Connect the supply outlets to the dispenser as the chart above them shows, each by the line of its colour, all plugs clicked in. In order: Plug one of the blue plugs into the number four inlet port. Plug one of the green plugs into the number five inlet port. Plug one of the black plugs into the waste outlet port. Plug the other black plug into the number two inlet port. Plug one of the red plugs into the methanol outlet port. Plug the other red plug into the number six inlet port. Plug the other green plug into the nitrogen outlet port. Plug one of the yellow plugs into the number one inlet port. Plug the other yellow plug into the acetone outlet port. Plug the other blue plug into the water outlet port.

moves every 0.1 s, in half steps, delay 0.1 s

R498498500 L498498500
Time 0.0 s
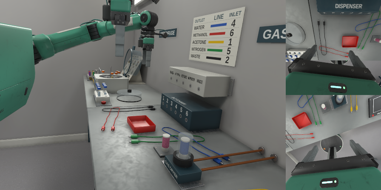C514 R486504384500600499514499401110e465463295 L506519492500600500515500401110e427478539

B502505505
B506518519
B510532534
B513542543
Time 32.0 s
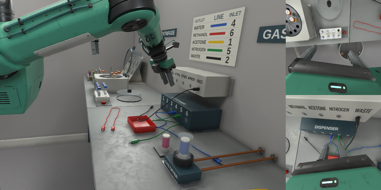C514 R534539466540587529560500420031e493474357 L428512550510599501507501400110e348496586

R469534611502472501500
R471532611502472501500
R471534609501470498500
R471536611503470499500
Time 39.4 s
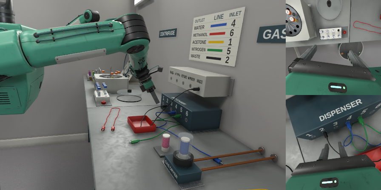C514 R523568490551586502505500400031e492486402 L428512550510599501507501400110e348497586

R434502429498560499500
R433504426497560501500
R434506429499560502500
R432506428500560500500e500496494
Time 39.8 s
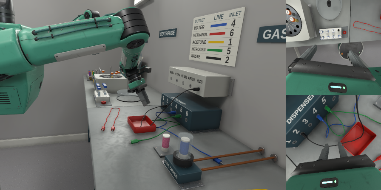C514 R509568475547586480461500408031e491483401 L428512550510599501507501400110e348497586

R431506428499560502500e501496492
R432504430499560502500
R432506430499560502500
R430508429499560502500
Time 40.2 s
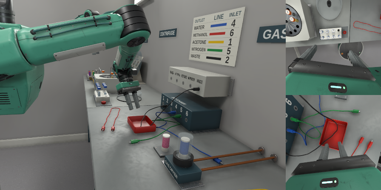C514 R495569460533586462424500435031e492482398 L428512550510599501507501400110e348497586

R431508432500560500500
R437508439500556500500
R442510447499548502500
R456514460499534502500
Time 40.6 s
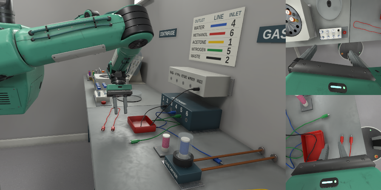C514 R480571446514586452404501473031e494484391 L428512550510599501507501400110e348497586

R474516474499520502500
R486512488
R495504496500502500500
hold
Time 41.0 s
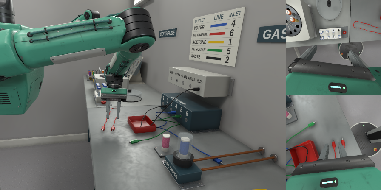C514 R474574440505586450400500490031e496486387 L428512550510599501507501400110e348497586

R499498497
R499502497
R500528500
R503552503
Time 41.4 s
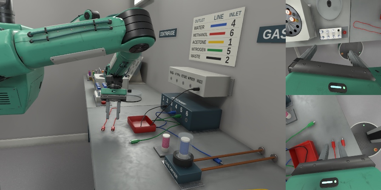C514 R474575440505586450400500491031e496486387 L428512550510599501507501400110e348497586

R504548502
R500528500
R497516497500500500500
R497512497
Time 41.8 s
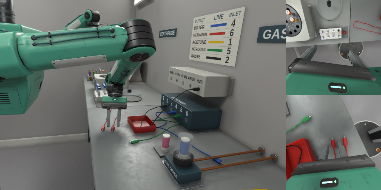C514 R474585440505586449400500491031e496492390 L428512550510599501507501400110e348497586

R499508497
hold
hold
R500500500500500500469
hold
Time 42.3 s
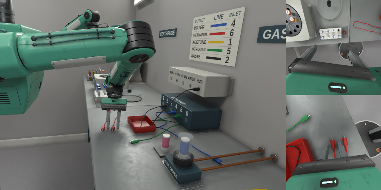C514 R474586440505586449400500491031e497493390 L428512550510599501507501400110e348497586

hold
hold
R497486497502496501500e498486499
R499460497502490501500
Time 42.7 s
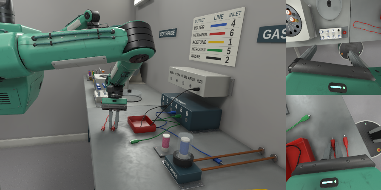C514 R474586441505586449400500491014e496493391 L428512550510599501507501400110e348497586

R503432499500480500500
R506416502500464500500
R523414518500450500500
R545420543500444500500
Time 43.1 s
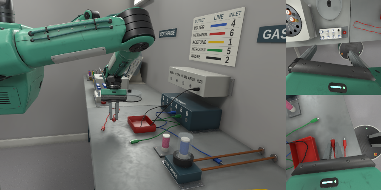C514 R475573441513586451403500474013e495484389 L428512550510599501507501400110e348496586

R562434563500444500500
R571444573500442500500e484472524
R572452576500442500500
R572454578501442498500
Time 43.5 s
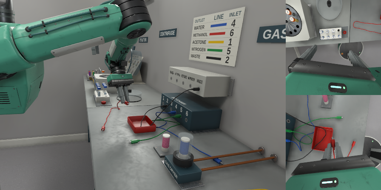C514 R488558454532586461423499436013e491475392 L428512550510599501507501400110e348496586

R573456578501440498500
R572458578501440498500
R573458578502440501500
R576460577502440501500
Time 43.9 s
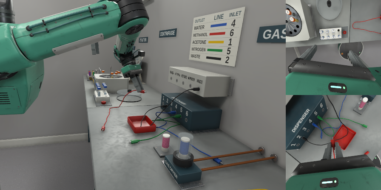C514 R505548472546586478459499409014e489473395 L428512550510599501507501400110e348496586

R579466574503442499500e500508511
R584472570503442499500
R583478561503444499500
R578490548503450499500
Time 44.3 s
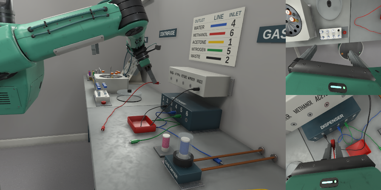C514 R522541489550587500503498400014e490475397 L428512550510599501507501400110e348496586

R565496532503464499500
R549500518503480499500
R530502511
R510502502500498500500
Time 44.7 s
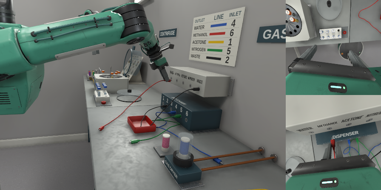C514 R537539497548587514530499405014e491481398 L428512550510599501507501400110e348497586

hold
hold
hold
R512496503
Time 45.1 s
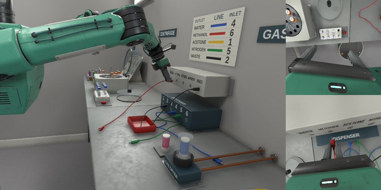C514 R539540498548587515531499405014e491482399 L428512550510599501507501400110e348497586

R525496508
R523498507
R517498505
R516498502
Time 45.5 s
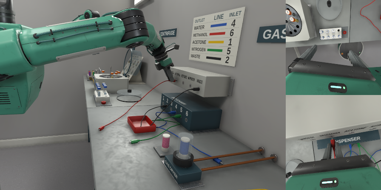C514 R543540500548587515531499405014e491483402 L428512550510599501507501400110e348497586

R518498503
R524498504
R526498505
R521498502
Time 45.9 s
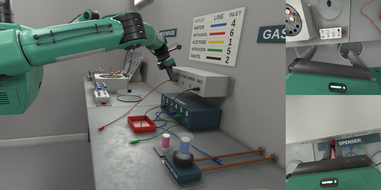C514 R546540501546588514531499405014e490485405 L428512550510599502507501400110e348496586

R519498501
R510498498
R500498496
R498498495
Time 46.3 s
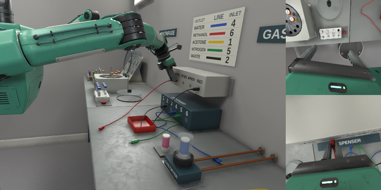C514 R546540501547587514531499405013e490485405 L428512550510599501507501400110e348496586

hold
hold
hold
R500498496501500498518
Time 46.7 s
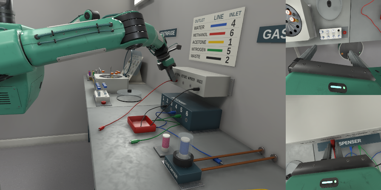C514 R546540501547587515531499405013e491485404 L428512550510599501507501400110e348497586

hold
hold
hold
R494492498
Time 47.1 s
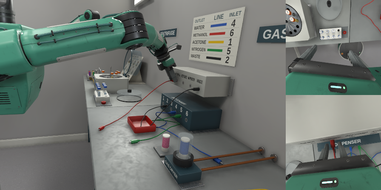C514 R546540501548586515531499405031e491485404 L428512550510599501507501400110e348497586

R480472491500504500500
R461450484500510500500
R439446474500526500500
R420452464500542500500
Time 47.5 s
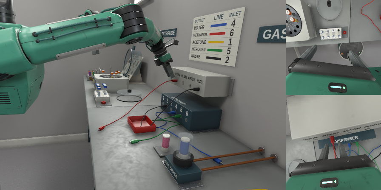C514 R540533499549586512525499403031e490480402 L428512550510599501507501400110e348497586

R404464449500552500500
R397476435500558500500e480448491
R395484424499560502500
R397490415499560502500
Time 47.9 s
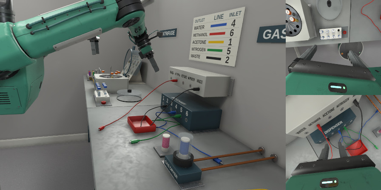C514 R519526487551586492485500401031e486468399 L428512550510599501507501400110e348497586

R401496411499560502500
R404498408499562502500
R402500409499562502500e479454478
R400500408500560500500e471444477
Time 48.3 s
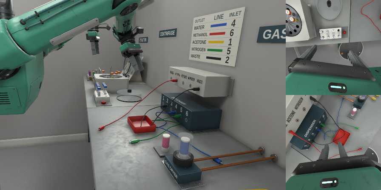C514 R498525468542586471443500418031e484461393 L428512550510599501507501400110e348497586

R399502410499560502500e479460472
R401510411499562502500e491478470
R408530418499560502500e500492474
R416556426499560502500e507504483
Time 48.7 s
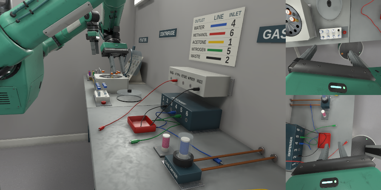C514 R476527449526586456413501452031e479451386 L428512550510599501507501400110e348497586

R435586447501562503500e518524499
R457608467501562503500e534552512
R476618485499560502500e544576519
R487620495499558502500e542580520
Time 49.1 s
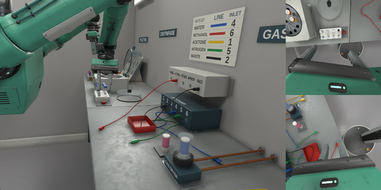C514 R464547439503586450400501496031e483456385 L428512550510599501507501400110e348496586

R490612498502554501500
R492596499503546499500
R494570500502532501500
R496546500502516501500
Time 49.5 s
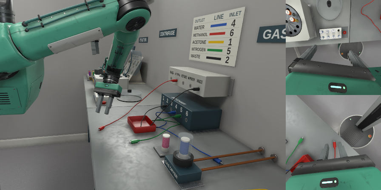C514 R462571439483586452406500533031e490471389 L428512550510599501507501400110e348497586

R498522499501506498500
hold
hold
hold
R503526499502500501500
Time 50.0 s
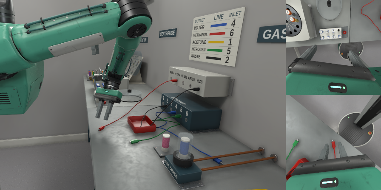C514 R462575439481586453408501538031e492476389 L428512550510599501507501400110e348497586

R504552500
R502544501499500502500
R500524500
R498516499
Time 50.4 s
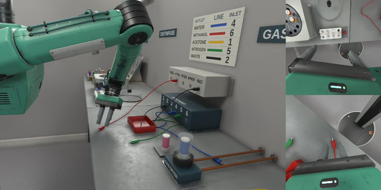C514 R462583439480586453408500538031e493481391 L428512550510599501507501400110e348497586

R497514497
R499508497
hold
hold
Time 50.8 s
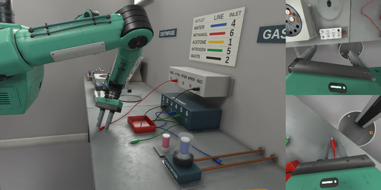C514 R462586439481586453408500538031e494483393 L428512550510599501507501400110e348497586

R501500498502500501469
hold
hold
hold
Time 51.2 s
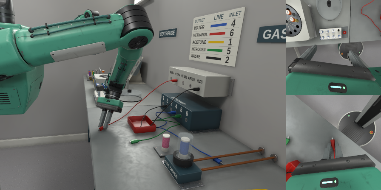C514 R463586439480586453408500538014e494483392 L428512550510599501507501400110e348497586

R496490498500496500500
R499470497500490500500e493476501
R502452496502478501500
R502448496500462500500
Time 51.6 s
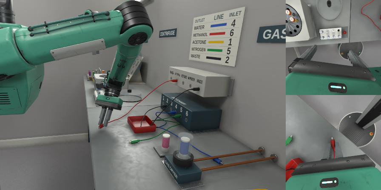C514 R463582439483586452405499532013e493481392 L428512550510599501507501400110e348497586

R508450497500450500500
R515448500500442500500
R526456505500442500500
R541468511501442498500e486474507
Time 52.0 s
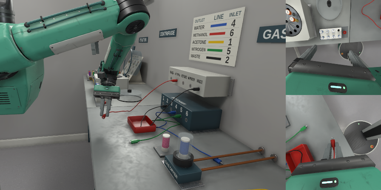C514 R466570440503587450400499493013e490473393 L428512550510599501507501400110e348497586

R550480515501442498500e490478504
R556486517500440500500
R557492520500440500500
R557496520501442498500
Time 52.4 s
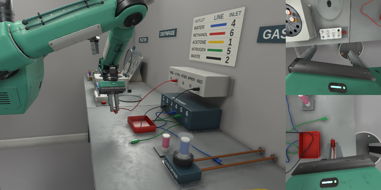C514 R477567444524587456413499450013e488469393 L428512550510599501507501400110e348496586

R557496520501440498500
R554496521501440498500
R553498522502442501500e503496477
R553500522502442501500
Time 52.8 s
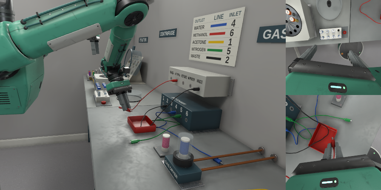C514 R490566449541587472445499417014e489468390 L428512550510599501507501400110e348496586

R553500522501440498500
R553502522501440498500
R552502522500442500500
R549502523502442501500e508508460
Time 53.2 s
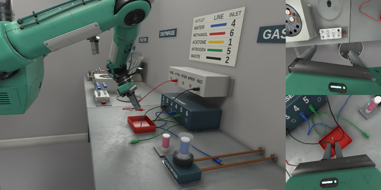C514 R502567455550587493487499401014e490468382 L428512550510599501507501400110e348497586

R545502521503444499500
R540502519501452498500
R549506518500466500500
R571510523500482500500
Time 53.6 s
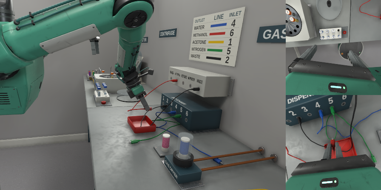C514 R512568460548587513526500403014e492471374 L428512550510599501507501400110e348497586

R590516512502492501500e513530501
R602518489
R595518460e516544461
R573518435e515550439
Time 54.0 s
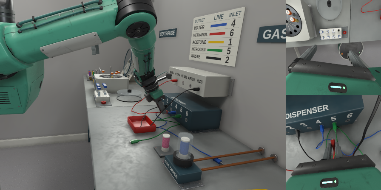C514 R533572460547587516532500405014e494477372 L428512550510599501507501400110e348496586

R552516433e508536445
R533516451e503522467
R517512475e503514488
R506506492e503508499
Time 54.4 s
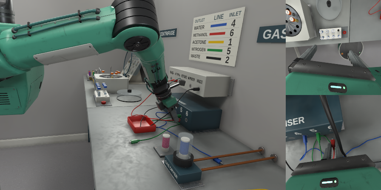C514 R544576448547587516532500405014e496484360 L428512550510599502507501400110e348497586

Re501504503
hold
hold
hold
